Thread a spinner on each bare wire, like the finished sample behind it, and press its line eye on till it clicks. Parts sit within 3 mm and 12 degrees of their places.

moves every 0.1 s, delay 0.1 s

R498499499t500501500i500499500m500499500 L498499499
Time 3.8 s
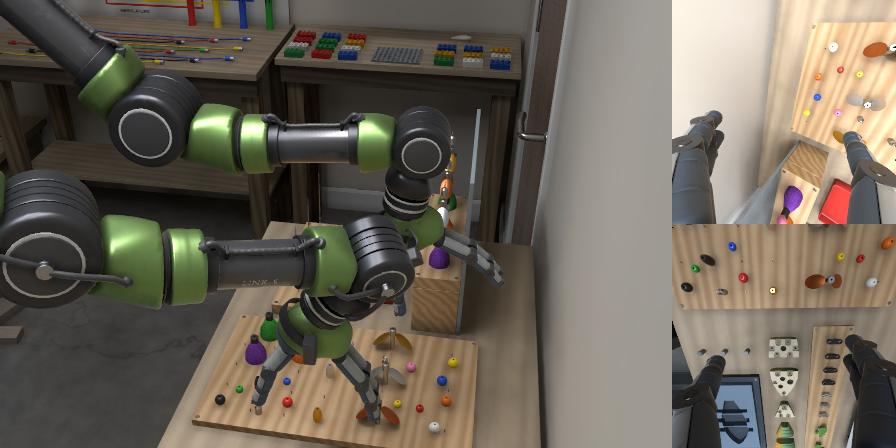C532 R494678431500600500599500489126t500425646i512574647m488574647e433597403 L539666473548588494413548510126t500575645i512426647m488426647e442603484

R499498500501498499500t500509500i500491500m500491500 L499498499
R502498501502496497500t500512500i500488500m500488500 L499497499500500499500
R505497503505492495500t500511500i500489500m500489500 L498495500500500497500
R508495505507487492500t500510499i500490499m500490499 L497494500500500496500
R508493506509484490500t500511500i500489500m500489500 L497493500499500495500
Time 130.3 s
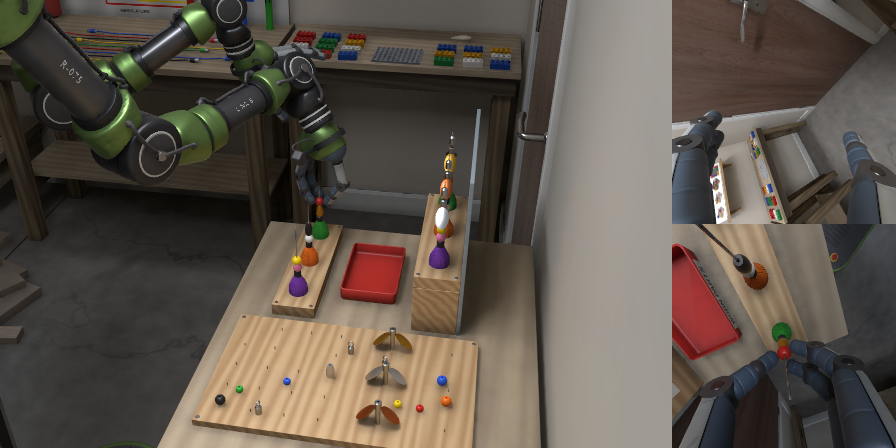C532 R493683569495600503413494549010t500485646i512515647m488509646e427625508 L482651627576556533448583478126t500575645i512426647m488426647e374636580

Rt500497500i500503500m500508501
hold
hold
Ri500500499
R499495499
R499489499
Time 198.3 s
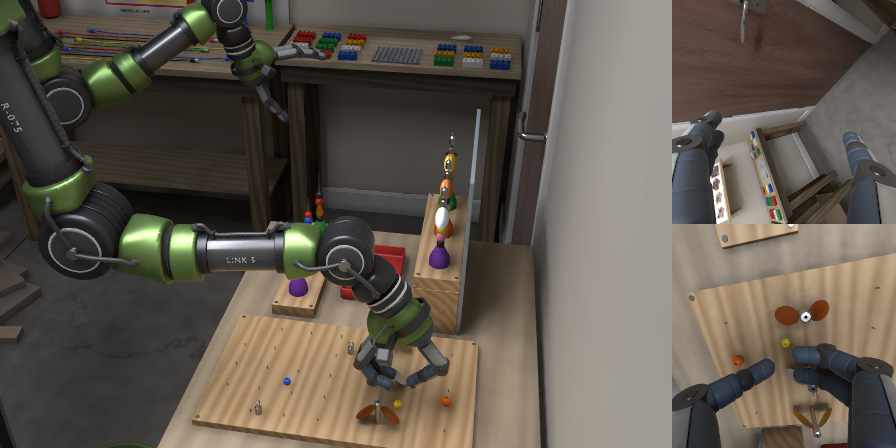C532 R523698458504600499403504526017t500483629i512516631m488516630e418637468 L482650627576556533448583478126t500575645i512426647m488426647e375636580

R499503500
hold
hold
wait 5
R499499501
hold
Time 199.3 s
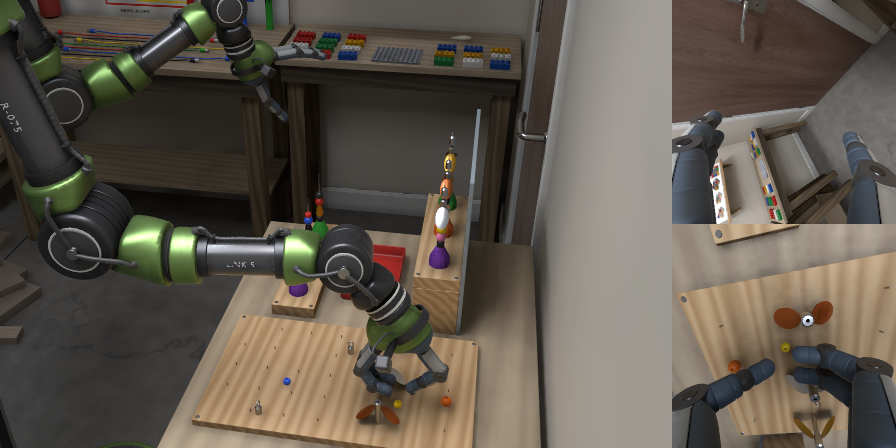C532 R523700458504600499403504526017t500483629i512516631m488516630e418637468 L482650627576556533448583478126t500575645i512426647m488426647e375636580

hold
hold
R499504500
R498509500
R499513500
R499514500
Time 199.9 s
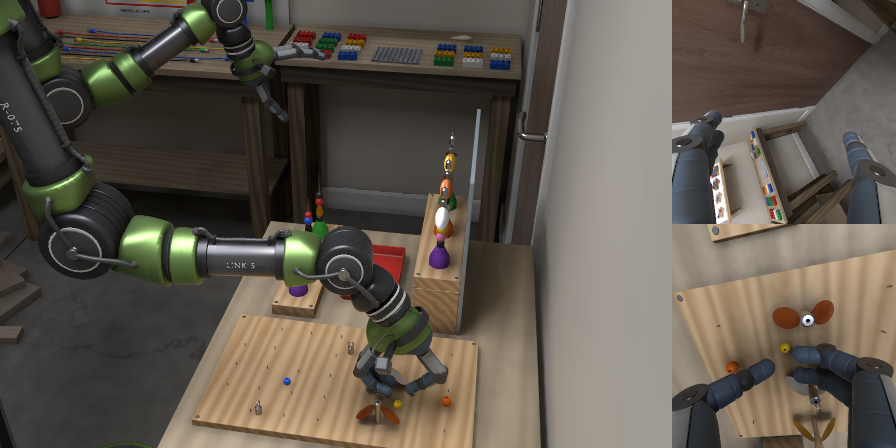C532 R523702458504600499403504526017t500483629i512516631m488516630e418637468 L482650627576556533448583478126t500575645i512426647m488426647e375636580

R499513500
R499509500
R499505500
hold
hold
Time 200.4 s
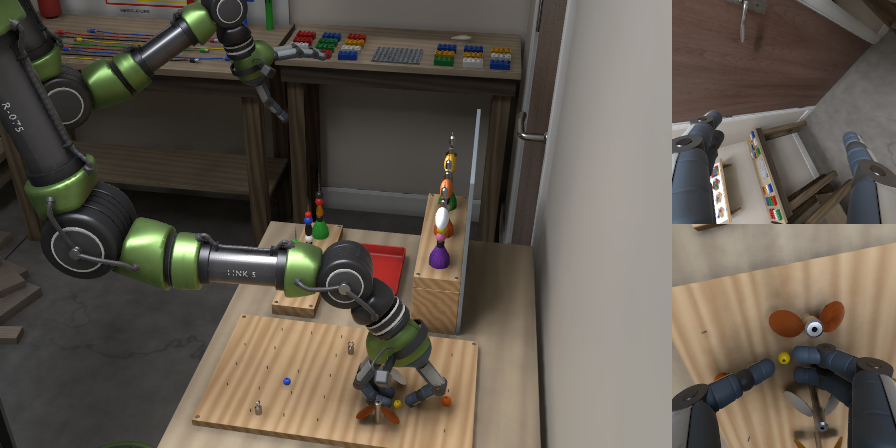C532 R523707458504600499403504526016t500483629i512516631m488516630e419636468 L482650627576556533448583478126t500575645i512426647m488426647e375636580

Rt500504500i500496500m500496500
Rt500505500i500495500m500495500
hold
Rt500505500i500495500m500495500
Rt500504500i500495500m500495500
Rt500504500i500495500m500495500
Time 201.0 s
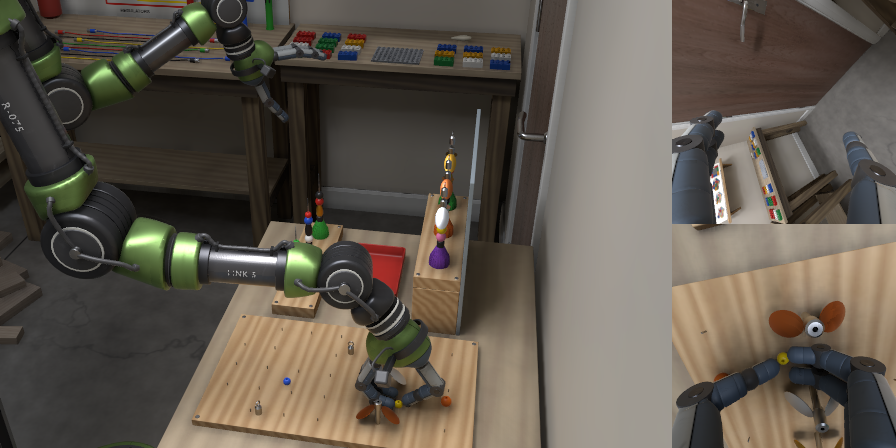C532 R523707458504600499403504526007t500488629i512511630m488511630e419636468 L482650627576556533448583478126t500575645i512426647m488426647e375636580

Rt500499500i500501500m500495500
Rt500501500i500499499m500500499
Rt500501499
R499500500t500502499i500497499m500501499
hold
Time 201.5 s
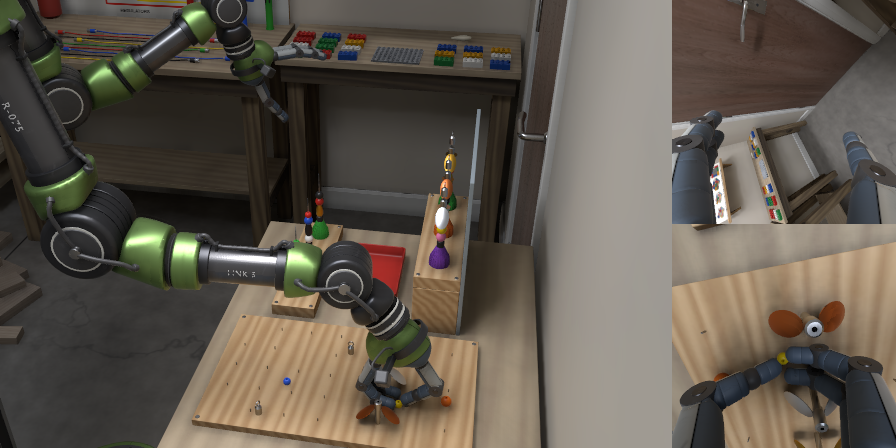C532 R523707458504600499403504526003t500489629i512510631m488507630e419636468 L482650627576556533448583478126t500575645i512426647m488426647e375636580

R499498500
R499495500
R499491500
R499485501
R498471504
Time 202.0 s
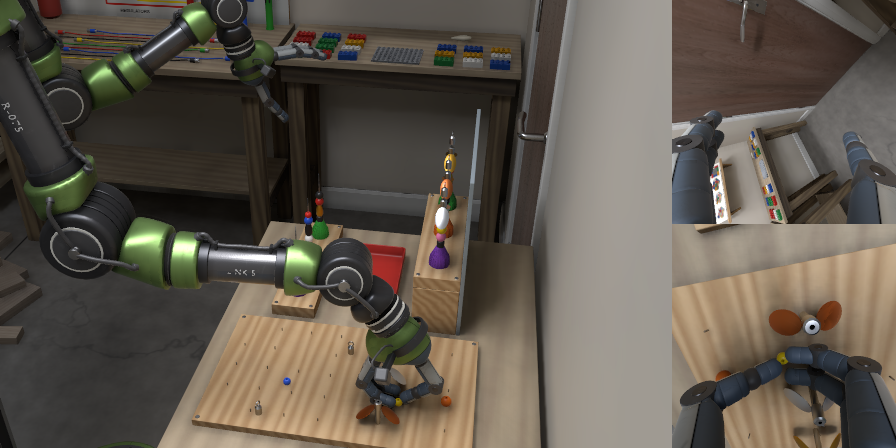C532 R523705458504600499403504526002t500489629i512510631m488507630e418637468 L482650627576556533448583478126t500575645i512426647m488426647e375636580

R497458510
R494449519
R492447528
R489450538500500501500
R487455545500499502500
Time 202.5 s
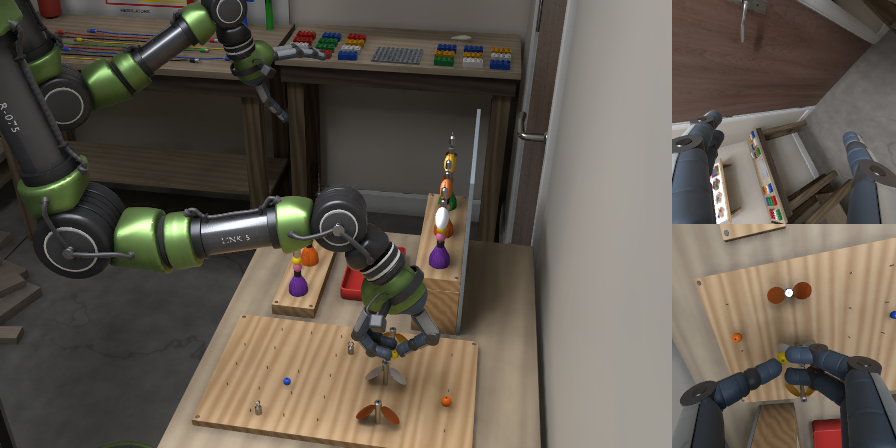C532 R521686466505600499403505526002t500489629i512510631m488507630e415637469 L482650627576556533448583478126t500575645i512426647m488426647e375636580

R486462551501499502500
R485468554501499502500
R485473556
R484477558501499502500
R484480560
